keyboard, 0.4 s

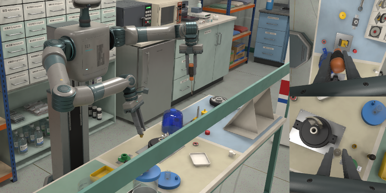R 10 878 1684, 30 94 -14, -42 0 -91, 24. L 293 703 2084, 9 100 -4, 95 -10 -31, 29. Base. Camera 1020, 1 38 92, 100 -3 0

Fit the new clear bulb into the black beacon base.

R> d70 f15 w41 x8 L> x10
